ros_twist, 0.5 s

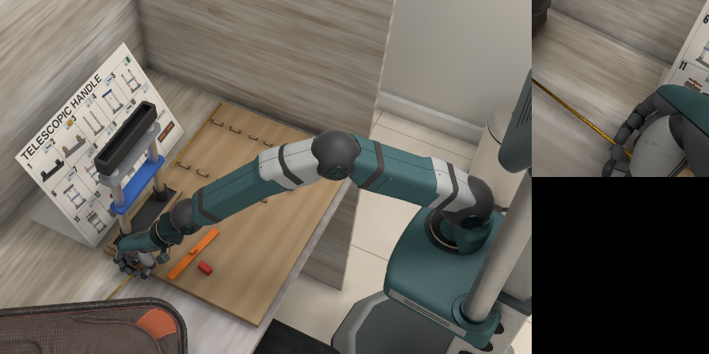R 635 466 17, -6 37 -93, 99 17 0, 0, tips 18 35 106, 19 52 108, 7 44 66. Base. Camera -82 989 1456, 34 -51 -79, -83 -56 1

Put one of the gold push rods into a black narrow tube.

twist: {linear: {x: -0.017, y: -0.048, z: 0.006}, angular: {x: -0.02, y: 0.01, z: -0.02}}
gripper: {position: 0.000}
thumb: {thumb_x: 0.000, thumb_y: 0.000, thumb_z: 0.000}
index: {index_x: 0.000, index_y: 0.000, index_z: 0.000}
middle: {middle_x: 0.000, middle_y: 0.000, middle_z: 0.000}
cmd_vel: {linear: {x: 0.000, y: 0.000}, angular: {z: 0.000}}
